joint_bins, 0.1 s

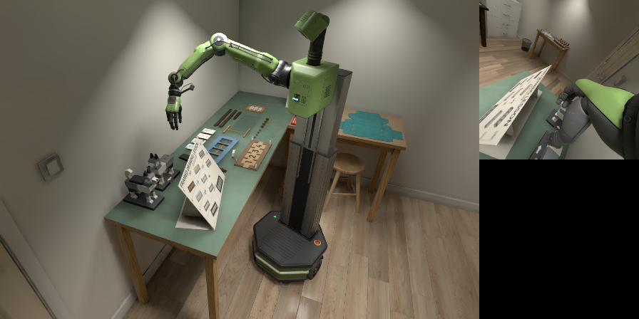R joints -43 122 76 40 99, 522 -457 371, -1 6 -100, 83 56 2, 64, tips 15 7 124, 24 86 125, 6 86 125, -10 40 66. Torso joints 854. Base. Camera 1303 659 1072, -62 -54 -57, -67 74 2

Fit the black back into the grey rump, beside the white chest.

128 128 127 128 128 170 128 128 128 128 128 128 128 128 128 128 128 128 128 130 128 125
